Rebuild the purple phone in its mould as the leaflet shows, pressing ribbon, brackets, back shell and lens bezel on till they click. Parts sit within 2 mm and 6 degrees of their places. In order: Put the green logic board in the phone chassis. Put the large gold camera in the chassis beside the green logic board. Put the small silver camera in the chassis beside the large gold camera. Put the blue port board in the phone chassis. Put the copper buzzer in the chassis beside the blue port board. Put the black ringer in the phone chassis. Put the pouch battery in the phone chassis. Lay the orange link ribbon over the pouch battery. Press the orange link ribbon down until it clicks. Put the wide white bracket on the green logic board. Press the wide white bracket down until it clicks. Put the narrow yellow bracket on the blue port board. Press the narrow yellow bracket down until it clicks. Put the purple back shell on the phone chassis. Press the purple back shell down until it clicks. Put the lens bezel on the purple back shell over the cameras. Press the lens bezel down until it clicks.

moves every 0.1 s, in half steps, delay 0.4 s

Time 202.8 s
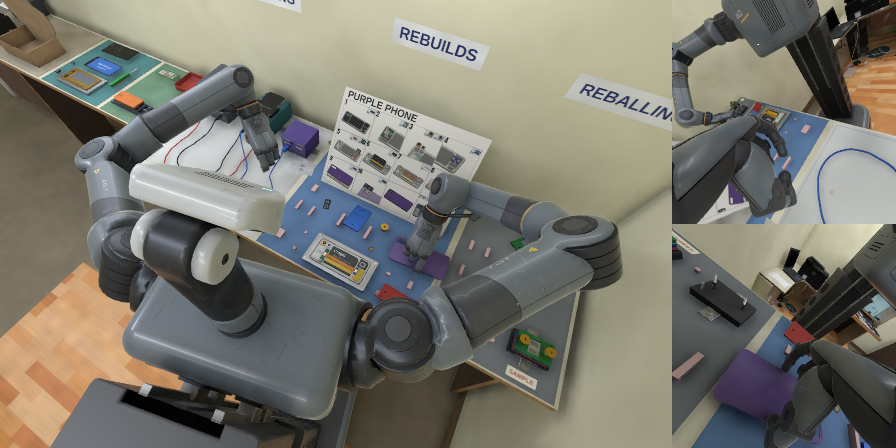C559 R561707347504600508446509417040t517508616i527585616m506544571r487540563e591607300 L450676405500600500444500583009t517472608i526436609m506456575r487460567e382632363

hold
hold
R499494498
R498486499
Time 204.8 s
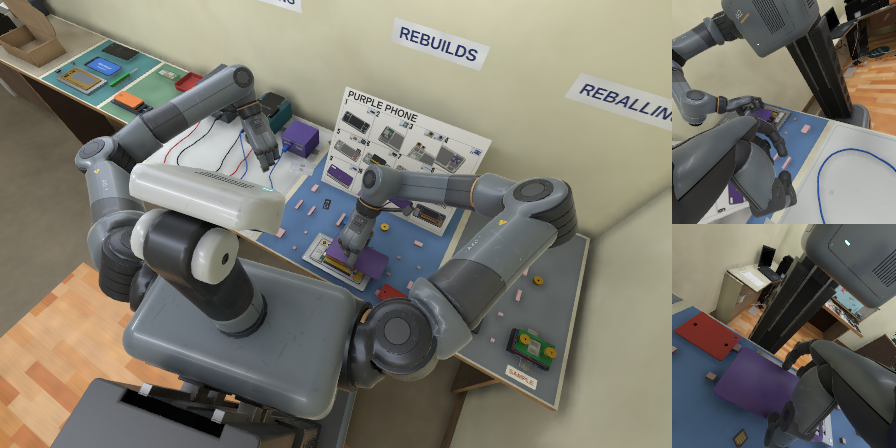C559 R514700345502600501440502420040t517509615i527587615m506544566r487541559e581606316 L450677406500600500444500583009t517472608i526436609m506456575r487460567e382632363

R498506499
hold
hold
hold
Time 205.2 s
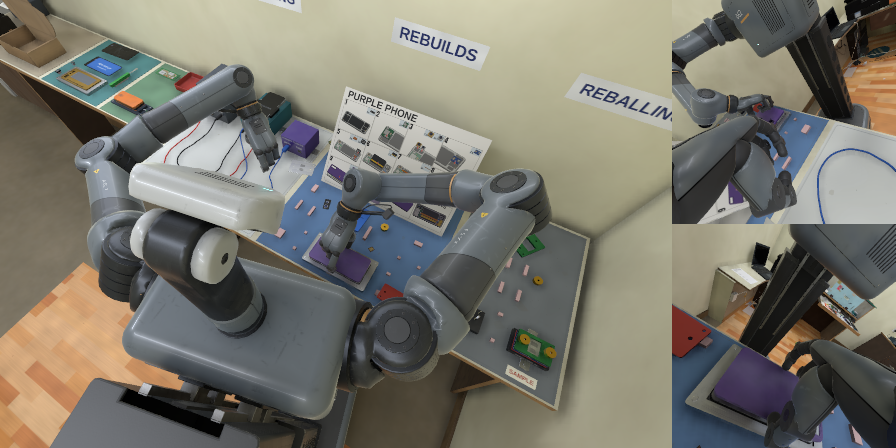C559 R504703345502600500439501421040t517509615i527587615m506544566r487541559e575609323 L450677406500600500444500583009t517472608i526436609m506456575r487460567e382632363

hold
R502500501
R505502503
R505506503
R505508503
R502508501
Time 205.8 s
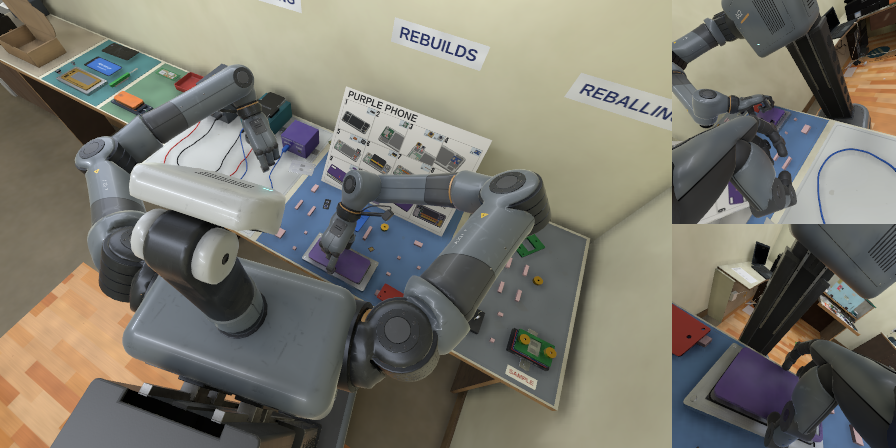C559 R504703345501600500439501421040t517509615i527587615m506544566r487541559e575610323 L450677405500600500444500583009t517472608i526436609m506456575r487460567e382632363

R500506500
R499504498
R499504498
R500502500
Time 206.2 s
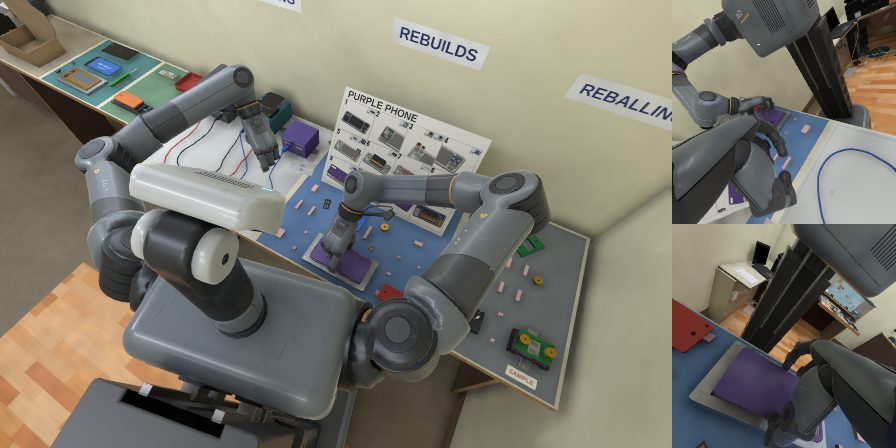C559 R505704345501600500439501421040t517509615i527587615m506544566r487541559e575611323 L450677405500600500444500583009t517472608i526436609m506456575r487460567e382632363

hold
hold
hold
hold
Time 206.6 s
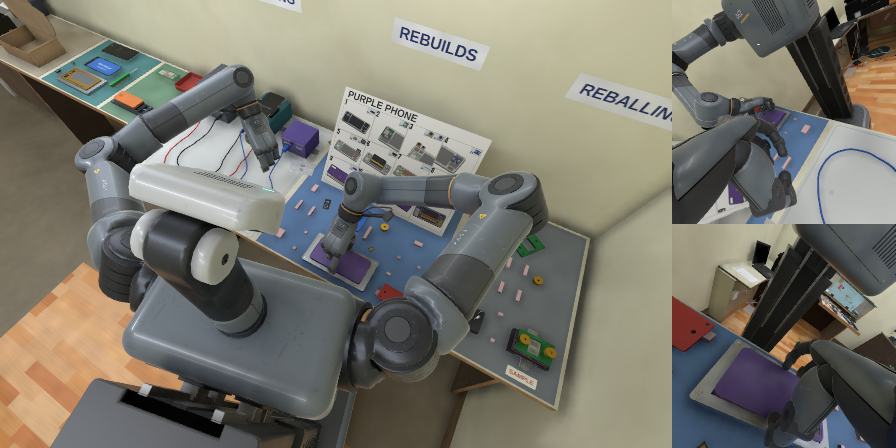C559 R505705345501600500439501421040t517510615i528587615m506544566r487541559e575611323 L450677405500600500444500583009t517472608i526436609m506456575r487460567e382632363

Rt500502500i499495500
Rt499500500i500499500
Rt500499501i500501501
Rt500498503i500502503
Rt500497504i500504504
Rt500495507i500502506m500500501r500500501
Ri500504506
Ri500503505
Rt501501502i500502503m500500501
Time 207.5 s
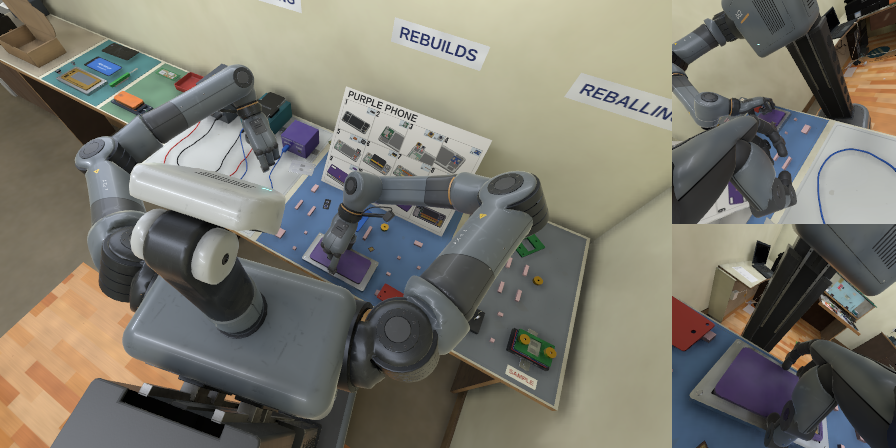C559 R505705345501600500439501421042t517508617i528589617m506544566r487541559e575611323 L450677405500600500444500583009t517472608i526436609m506456575r487460567e382632363

R500500500t501501500
Rt500500499i499495500m500500508r500499507
R500496500t500503499i500495500
R500494500t500506500i500492501m500500503r500500503
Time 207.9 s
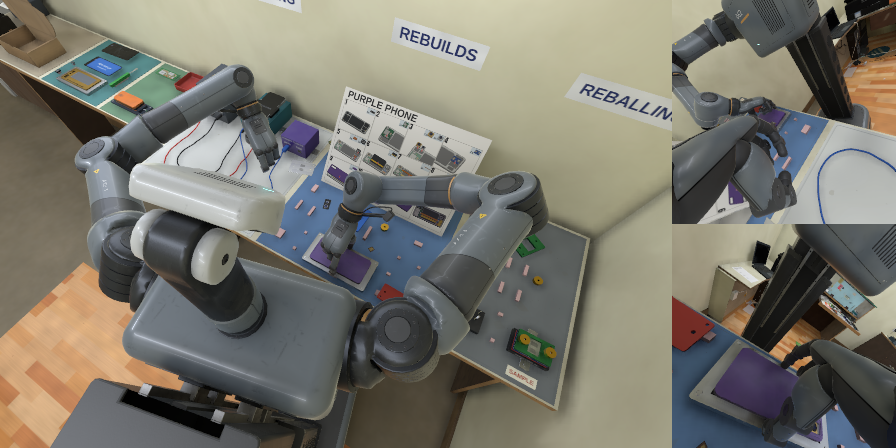C559 R505705345501600500439501421049t517503623i528594624m506544567r487541560e575611323 L450677405500600500444500583009t517472608i526436609m506456575r487460567e382632363

R500494500m500500497r500500497
R500494500t500506499m500500497r500500497
R500490500i500494500m500500497r500500497
R500490500m500500497r500500497
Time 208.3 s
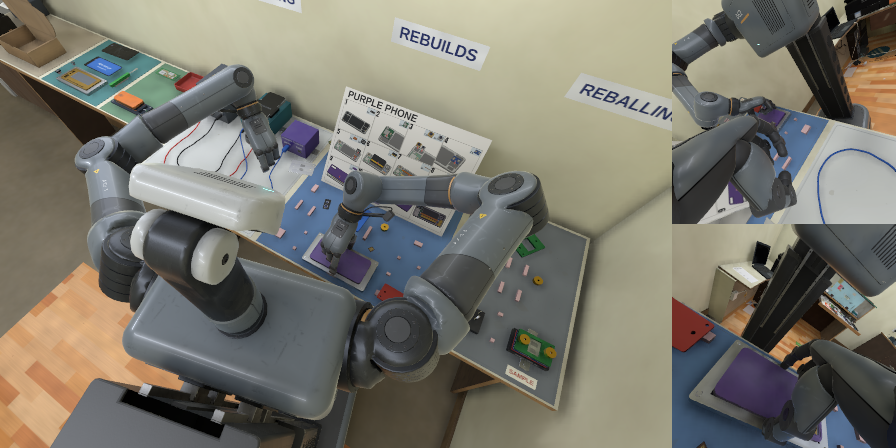C559 R505705345501600500439501421048t517504623i528593625m506544574r487540566e575611323 L450677405500600500444500583009t517472608i526436609m506456575r487460567e382632363

Rm500500497
Rt500494501i500502499m500500506r500500505
Rm500500506
Rt500494501m500500506
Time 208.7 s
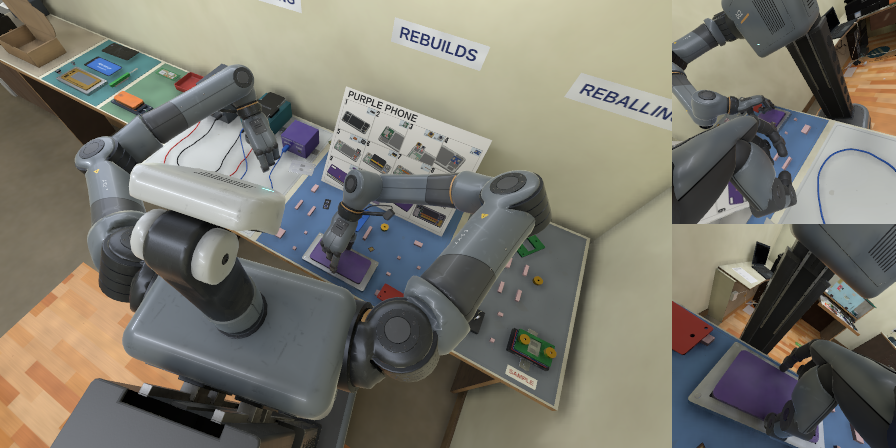C559 R505703345501600500439501421039t517510622i527588625m506544570r487541562e575610323 L450677405500600500444500583009t517472608i526436609m506456575r487460567e382632363

Rt500501495i500496492r500500502
R498500501501500502500t500509486i499490485
R496500499t500511486i499490486
R496500499t500510489i499490491
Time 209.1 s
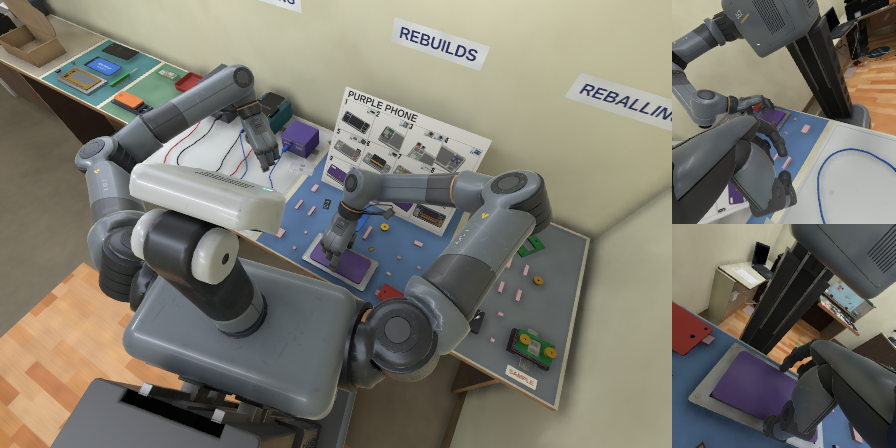C559 R505703345501600500439501421044t517505623i527588624m506544574r487540565e575610323 L450677405500600500444500583009t517472608i526436609m506456575r487460567e382632363

R496500499t500499500i500500499
R496500499t500501499i500498499m500500498r500500498
R498502499t500501499m500500501r500500501
R500504500t501506497i500496498m500500499r500500499
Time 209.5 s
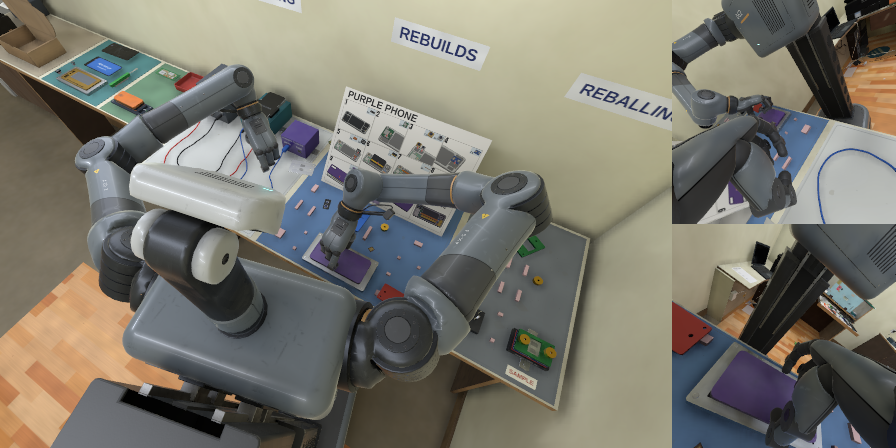C559 R504703345500600500439500421030t517514610i527577610m506544575r487540567e575610323 L450677405500600500444500583009t517472608i526436609m506456575r487460567e382632363

R500504500t500504498i500497499m500500498r500500498
hold
Rt500499500i500501501m500500501r500500501
Rt500501500i500499500m500500501r500500501
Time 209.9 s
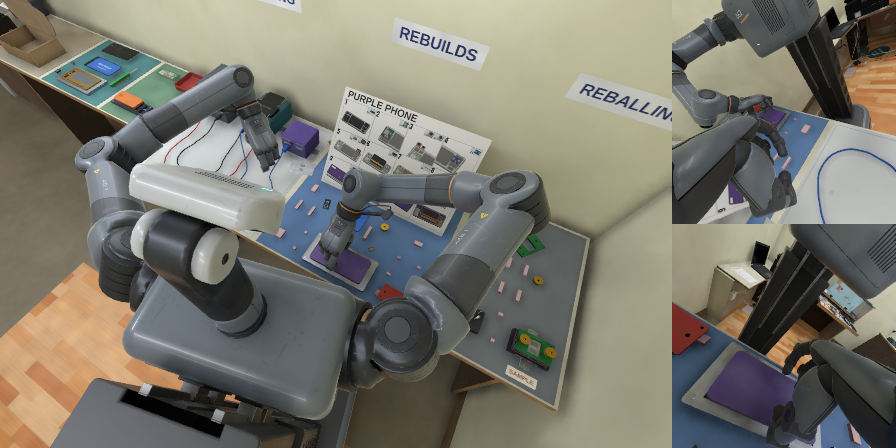C559 R503703345500600500439500421026t517517608i527575609m506544574r487540566e575610323 L450677405500600500444500583009t517472608i526436609m506456575r487460567e382632363

Rt500500501i500500501m500500503r500500503
R500502500t500501500i500498500m500500501r500500501
R500506500t500501500i500498500m500500498r500500498
R500510500i500499500m500500501r500500501
R499514498i500501500m500500501r500500501
R501516498
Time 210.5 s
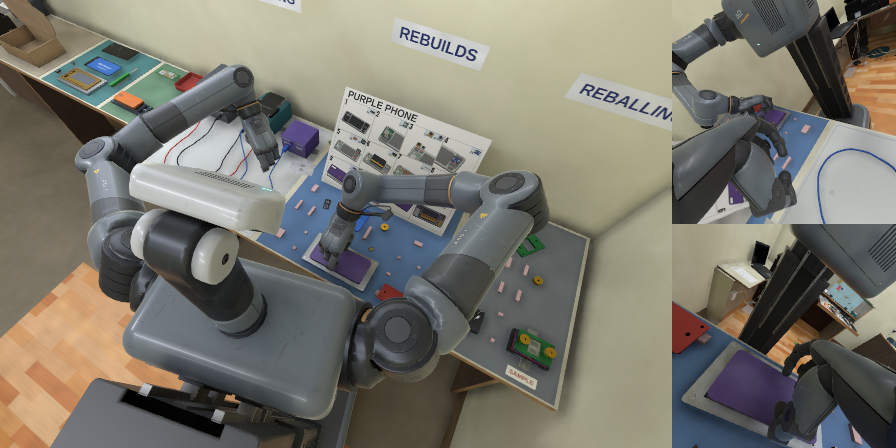C559 R503703345500600500439500421022t517520608i526572609m506544574r487540566e575611323 L450677405500600500444500583009t517472608i526436609m506456575r487460567e382632363

R502516499
R500514500
R500514500
R500518500t500499501i500500501
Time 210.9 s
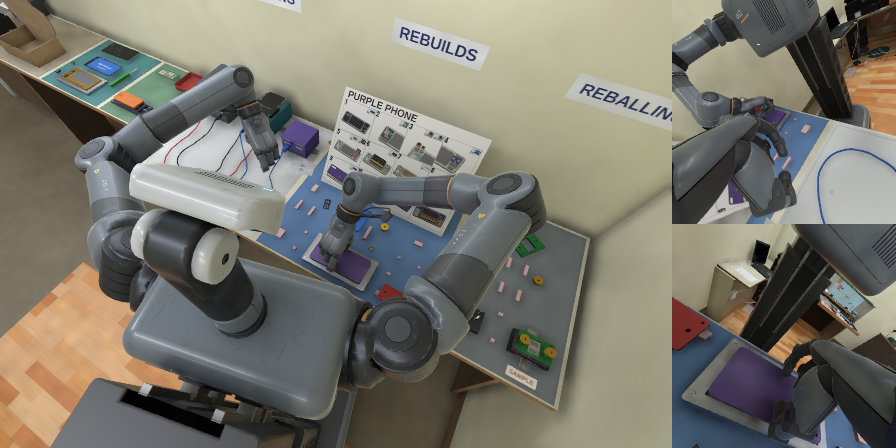C559 R503706345500600500439500421020t518521607i526572609m506544575r487540567e575612324 L450677405500600500444500583009t517472608i526436609m506456575r487460567e382632363

R500522500
R500524500i500501501
R502524499t500502501i500499501m500500498r500500498
R502526499m500500497r500500497
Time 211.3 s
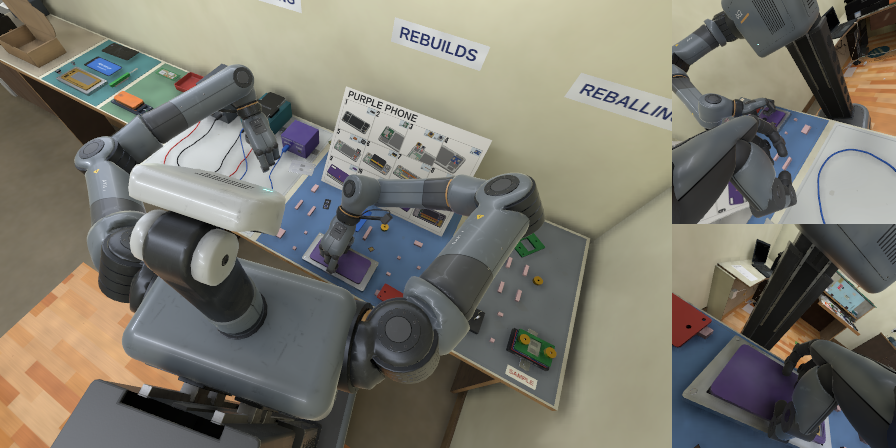C559 R503708345500600500439500421021t518521607i526572608m506544575r487540567e574613324 L450676405500600500444500583009t517472608i526436609m506456575r487460567e382632363

hold
Rm500500497r500500497
hold
Rm500500497r500501498
R502510499 L496500499e490490494
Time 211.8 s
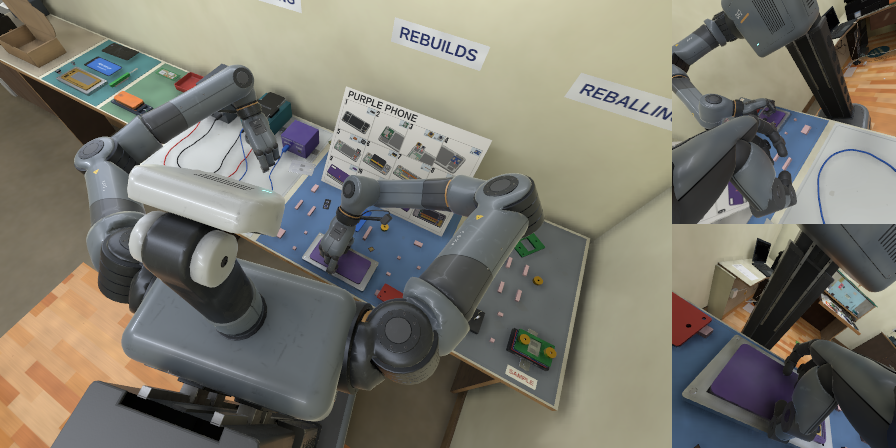C559 R503708345501600501439501421021t518521606i526573607m506544574r487540565e574613324 L450676405500600500444500583009t517472608i526436609m506456575r487460567e382632363

R500486500e499488498 L483498492
R499466511499488502500e491480504 L466496482500496500500
R495456528499470502500t500502500i500499500r500500499 L448494466500488500500
R491464546500450500500i500499500 L428496455499482498500
R488478549500448500500t500503500i500496500m500500506r500499505 L431500458499480498500
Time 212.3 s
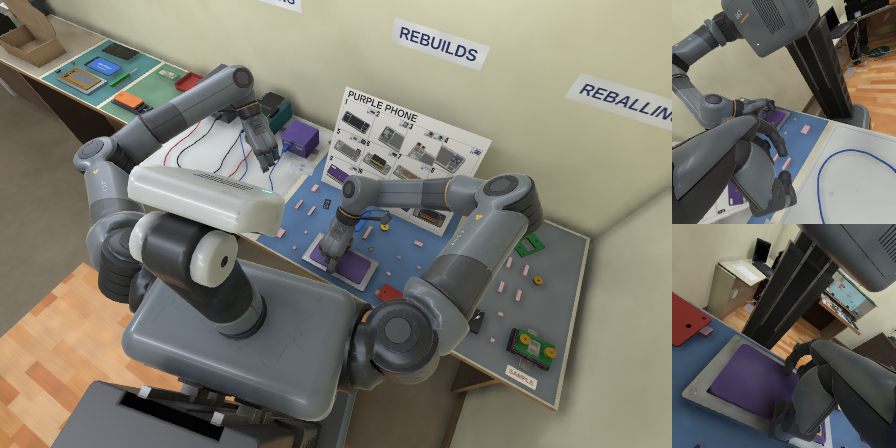C559 R503708345501600501439501421021t518521606i526572607m506544570r487541562e574613324 L450676405500600500444500583009t517472608i526436609m506456575r487460567e381631363

R493492529500470500500 L463502479
R500500508t500503500i500496500 L493500496
Ri500497500 L506498500
R504500499t499498500i500500501 L504500499 B500500500
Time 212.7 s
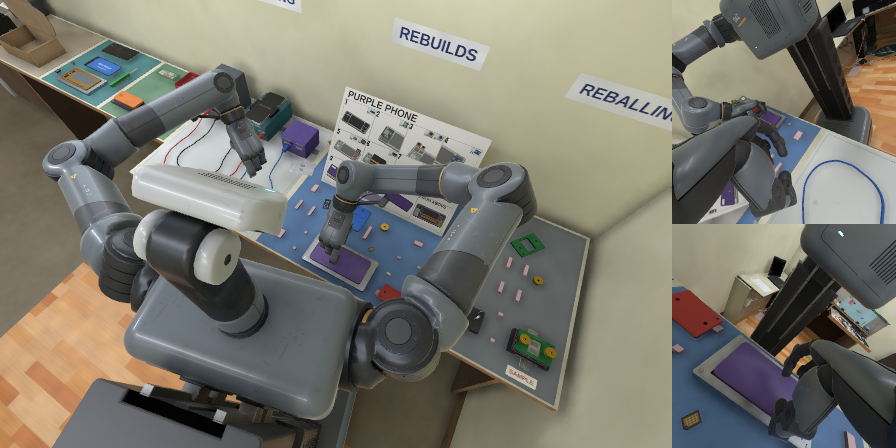C559 R503701351500600500457500410018t518523607i526571608m506544569r487541561e569610328 L439676398500600500438500578009t517472608i526436609m506456575r487460567e370627354

R499498498500500500500t499500500i500499500m500500498r500500498
R496498501500498500500t500501500i500499500m500501500r500500501 L493500498
R496496509500490500500t500501500m500500499r500500499 L488498495500498500500
R497496521500478500500m500500501r500500501 L480496489500496500500
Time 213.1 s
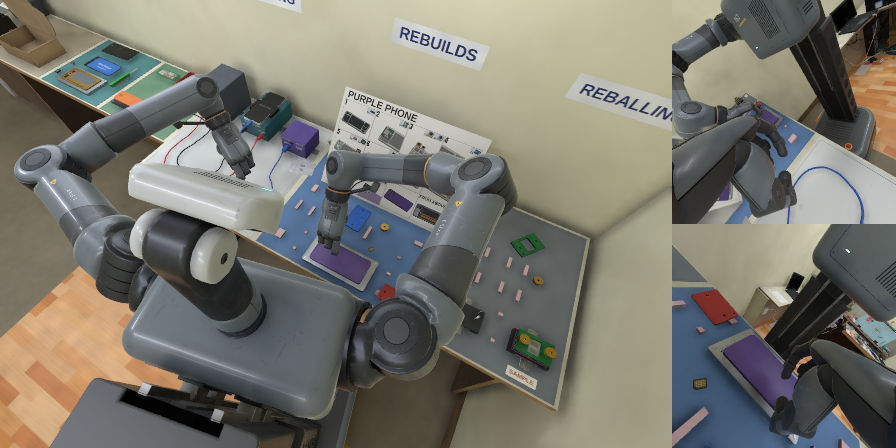C559 R502700354500600500470500405012t518526607i526567608m506544575r487540567e564611331 L435676396501600500434500575009t517472608i526436609m506456575r487460567e365624349

R496494532500466500500t500501500i500499500 L468496479500490500500
R493494543500454500500t500500501i500500501 L456498474500486500500
R489496554502442499500t500501500i500499500 L454500475501486502500
R488498563502434499500i500500501 L461502477501486502500
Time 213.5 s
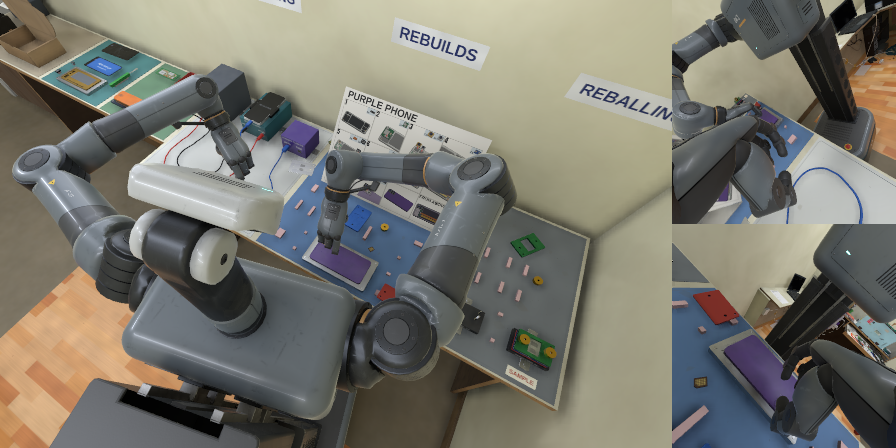C559 R501699355500600500473500404012t517527607i526566608m506544574r487540566e563610332 L433676395500600500433500574009t517472608i526436609m506456575r487460567e364624348

R488500565500430500500 L473502484
R490504565500430500500 L483500490498496501500
R490508565502430499500i500500499
R490510567504430499500i500500499
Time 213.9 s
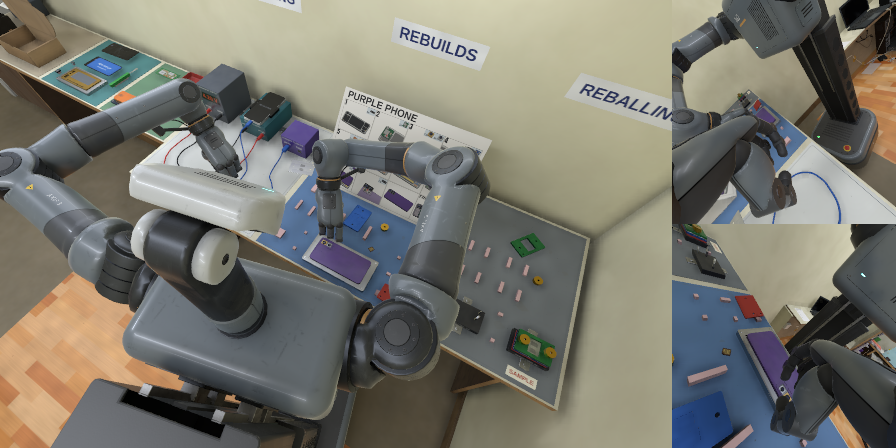C559 R500698364499600500506500400011t517527608i526565609m506544575r487540567e552612338 L425675390500600501427499568009t517472608i526436609m506456575r487460567e359617340

R490516567502430499500
R489524561502434499500
R492530550502446499500
R495532536502462499500
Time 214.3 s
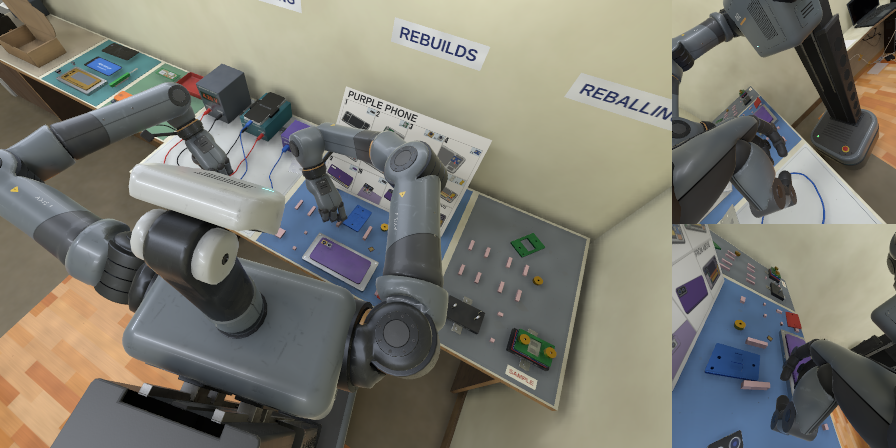C559 R497699378499600499555500417010t517528607i526565609m506544575r487540567e536614343 L421675388499600500424499565009t517472608i526436609m506456575r487460567e357613335

R499528519502480499500
R500520506502492501500
R501510502 L499500498
R500504500
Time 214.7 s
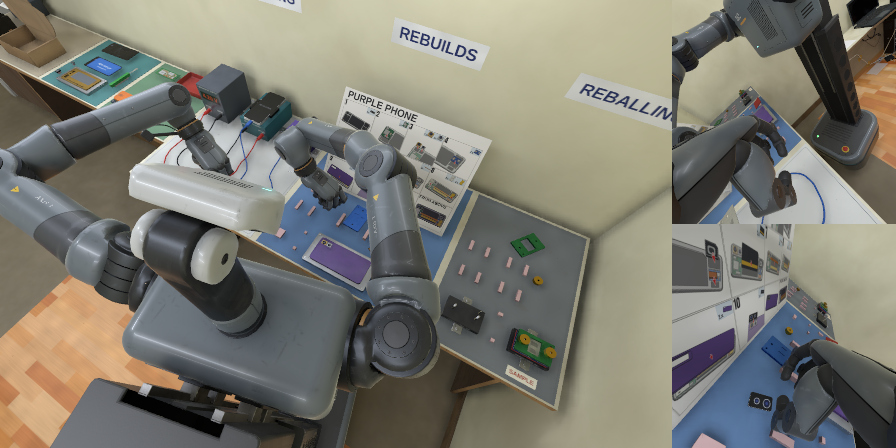C559 R495703391500600499587500451010t517528607i526565609m506544575r487540567e524617344 L421675388499600500424499565009t517472608i526436609m506456575r487460567e357613335

hold
hold
R498508499
R495518497
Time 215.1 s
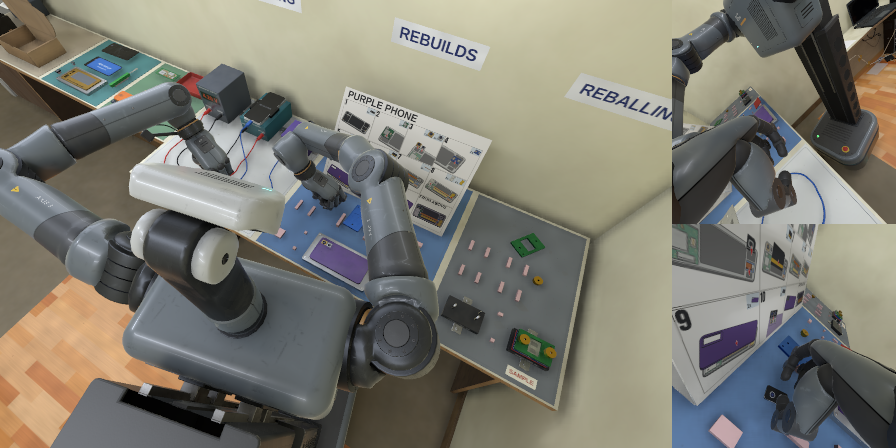C559 R495708393499600499591500459010t517528607i526565609m506544575r487540567e521620344 L421675388499600500424500565009t517472608i526436609m506456575r487460567e357613335

R495520497
R498516499
R500510500
R500506500
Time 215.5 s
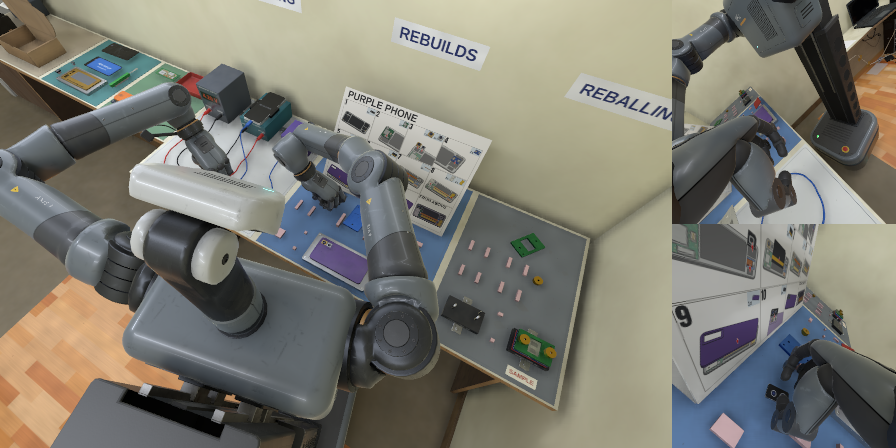C559 R494709393499600500591501459010t517528607i526565609m506544575r487540567e521621344 L421675388499600500424500565009t517472608i526436609m506456575r487460567e357613335

R500504500502498499500
hold
Ri500500501
hold
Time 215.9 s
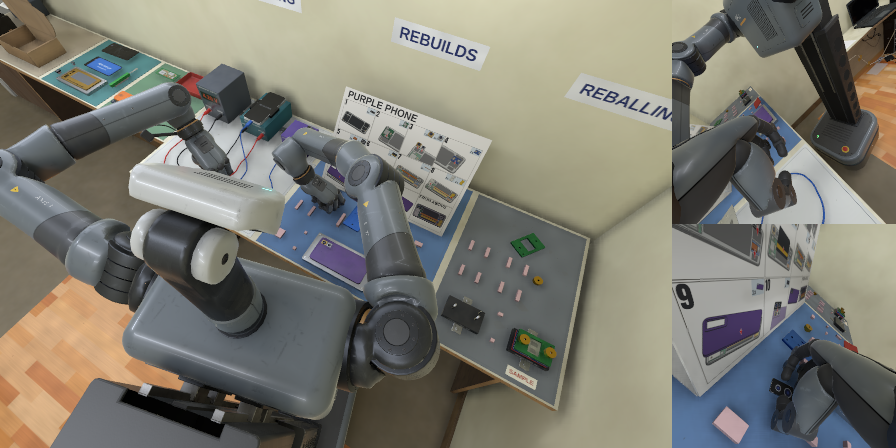C559 R494712393499600500591501459010t517528607i526565609m506544575r487540567e520623344 L421675388499600500424500565009t517472608i526436609m506456575r487460567e357613335

Rt500502501i500498501
R500502500t500504500i500496500
Ri500495500
R500502500t500503500i500495500
Ri500495500
Rt500499499i500499499
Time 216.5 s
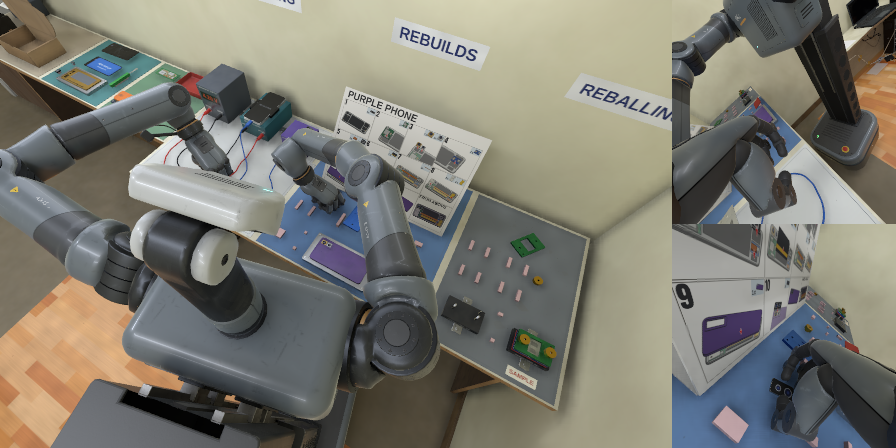C559 R494712393500600501592500460010t517528607i526565609m506544575r487540567e520623344 L421675388499600500424499565009t517472608i526436609m506456575r487460567e357613335

Rt500502498i500497498m500500497r500500497
hold
Rt501504499i500497499m500500497r500500497
Rm500500497r500500497
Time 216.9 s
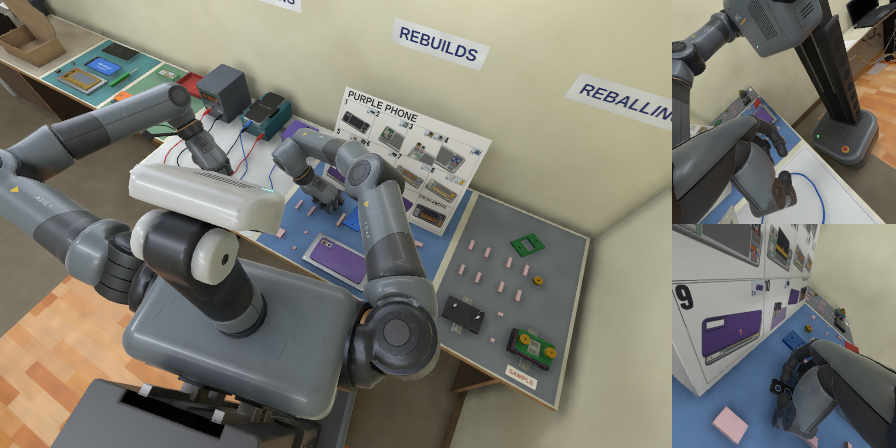C559 R494712393500600501592500460005t517530608i525561609m506544575r487540567e520623344 L421675388499600500424500565009t517472608i526436609m506456575r487460567e357613335

Rm500500497r500500497
Ri500496499m500500497
Rm500500497r500500497
R500500500
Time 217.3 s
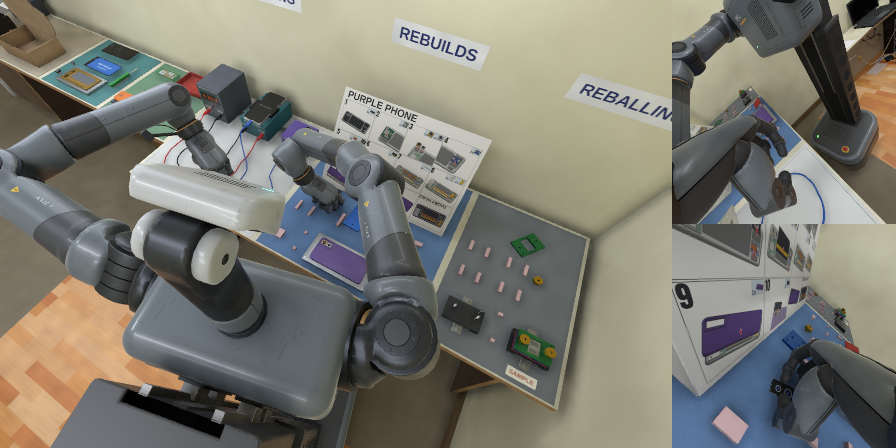C559 R494712393500600501592501460006t517530607i525561608m506544572r487540564e520623344 L421675388499600500424500565009t517472608i526436609m506456575r487460567e357613335

R500494500m500500497r500501498
R500484500498502501500
R501472496500506500500
R501462489500514500500
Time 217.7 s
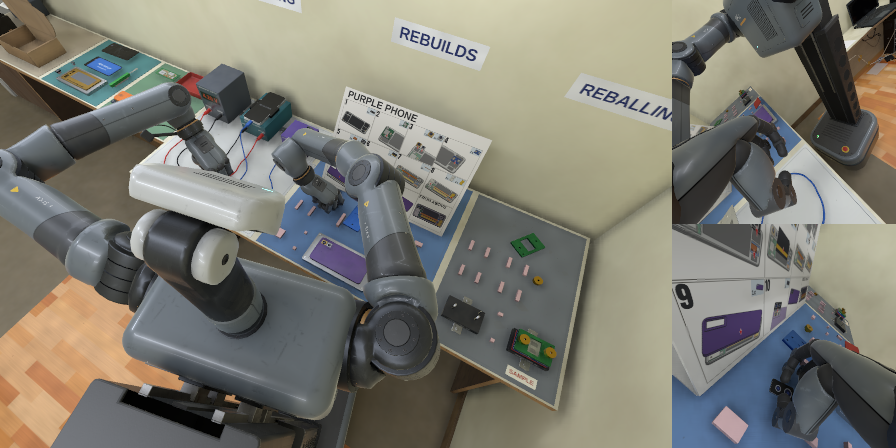C559 R494712393500600501592501460006t517530607i525561609m506544568r487540561e520623344 L421675388499600500424499565009t517472608i526436609m506456575r487460567e357613335

R500458477500532500500e513474501 Le500500500
R502462467500550500500
R501470456500564500500
R501476450498572501500
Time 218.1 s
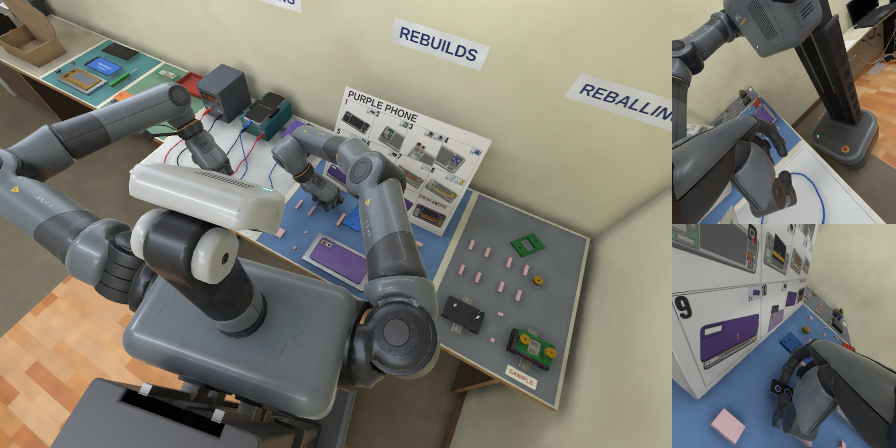C559 R494709393499600500591501458006t517530607i525560609m506544566r487541559e521621344 L421675388499600500424500565009t517472608i526436609m506456575r487460567e357613335

R501484448498574501500
R501490448498576501500
R501494448498576501500
R503498448498576501500
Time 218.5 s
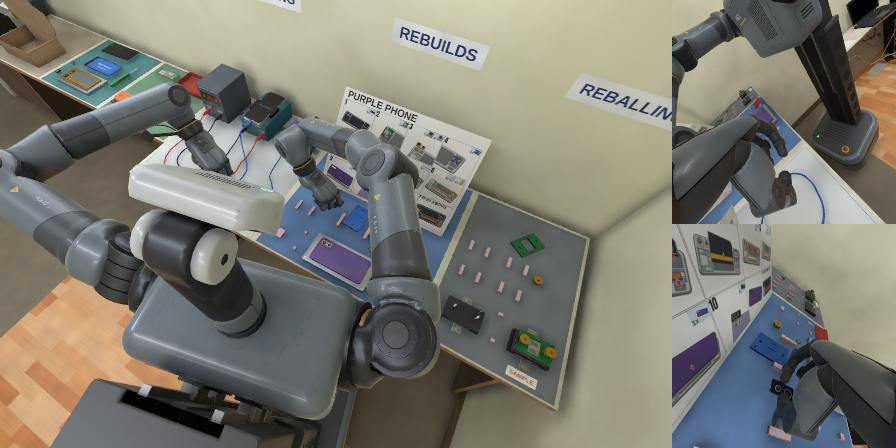C559 R494701386500600501571501430006t517530607i525560609m506544566r487541559e526616344 L420675388499600500424500565009t517472608i526436609m506456575r487460567e357613335

R501504448498576501500
R500508446498576501500e581494471
R500512446500576500500
R501518448500572500500
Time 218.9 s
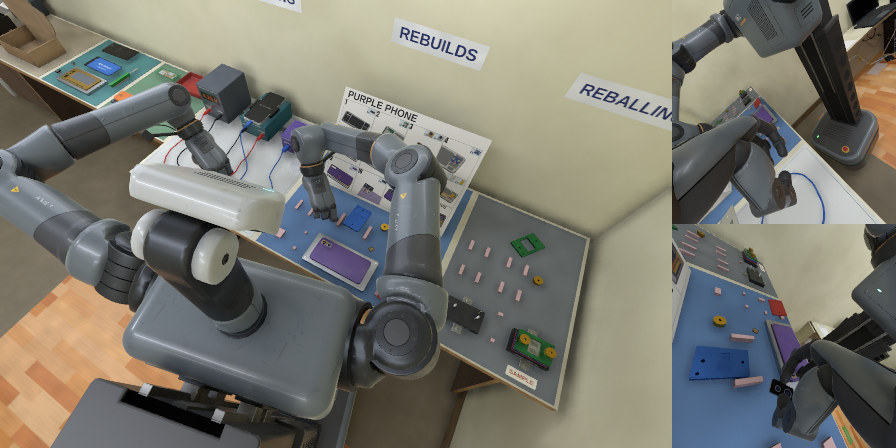C559 R494698375500600501523501403006t517530607i525560609m506544566r487541559e540616342 L421675388499600500424500565009t517472608i526436609m506456575r487460567e357613335

R501522456499560502500
R500524469499544502500
R500522484498526501500
R500516494500510500500
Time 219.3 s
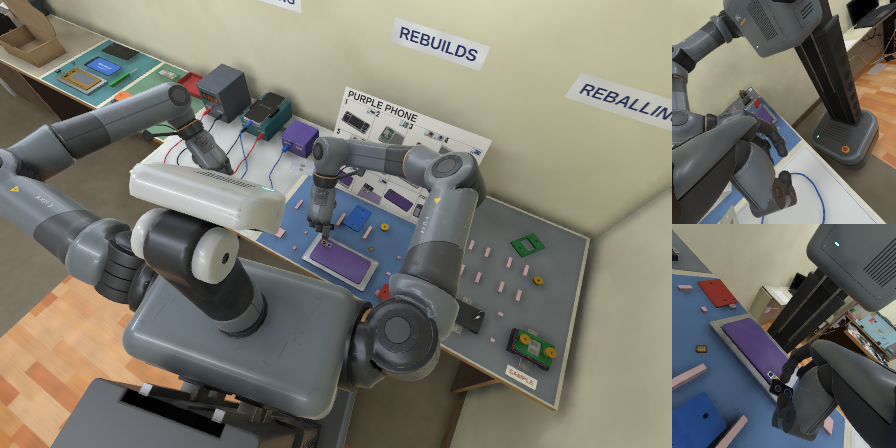C559 R494699364501600501467501405006t517530607i525560609m506544566r487541559e557615336 L421675388499600500424500565009t517472608i526436609m506456575r487460567e357613335

hold
R500502500
hold
hold
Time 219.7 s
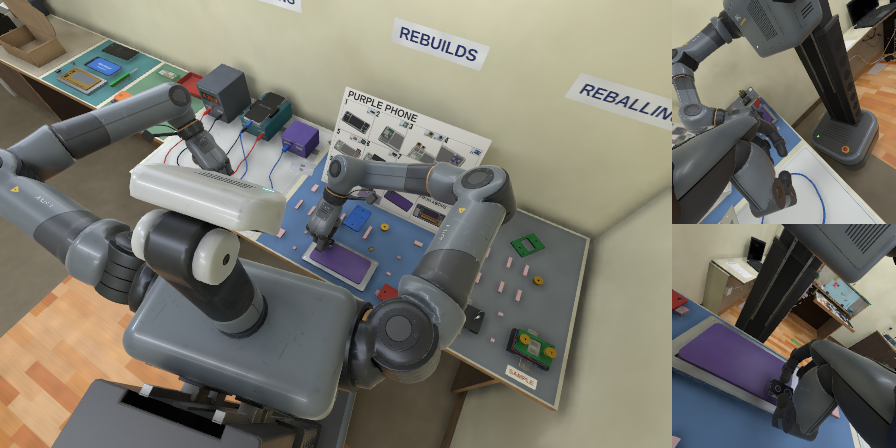C559 R495704357500600500437500422006t517530607i525560609m506544566r487541559e567616331 L421675388499600500424500565009t517472608i526436609m506456575r487460567e357613335

hold
R498506499500502500500
R498510499
R498510501
R498508501
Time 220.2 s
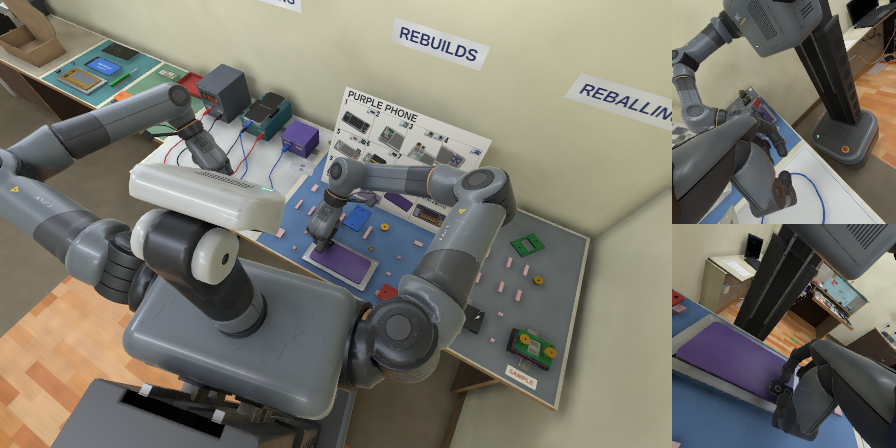C559 R495705357500600500437500422006t517530607i525560609m506544566r487541559e567617330 L421675388499600500424499565009t517472608i526436609m506456575r487460567e357613335

R500506500
R500504500
hold
hold
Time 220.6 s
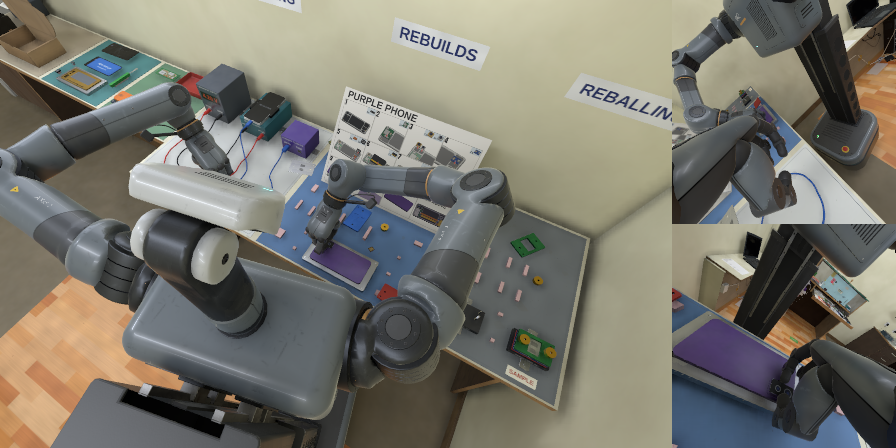C559 R494707357500600500436500423006t517530607i525560609m506544566r487541559e567618331 L421675388499600500424500565009t517472608i526436609m506456575r487460567e357613335

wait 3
R502502499t500502500i500498499
R502500499t501500500i500499500
Rt500499500i500501500
R500500500t500498500i500502500
R500496500t500497500i500503500
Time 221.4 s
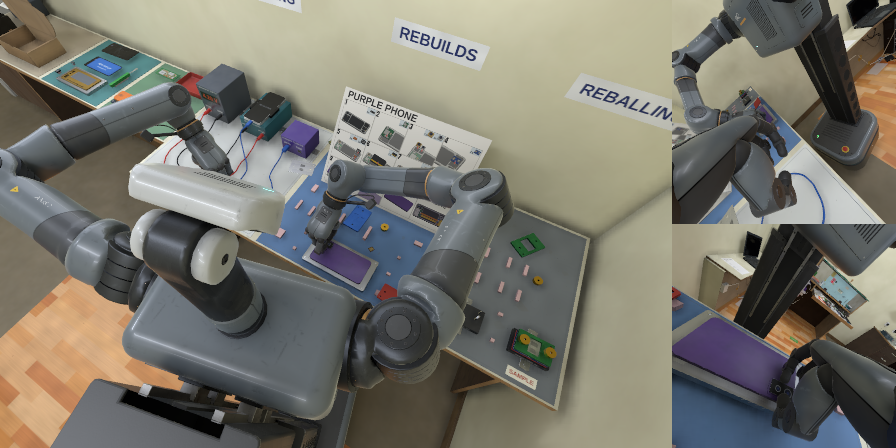C559 R494707357500600500436500423006t517530607i525560609m506544566r487541559e566618331 L421675388499600500424499565009t517472608i526436609m506456575r487460567e357613335

R499494498t500499500i500503500m500500502r500500502
Rm500500505r500499505
R500498500m500500506r500499506
Ri500501500m500500506r500499505
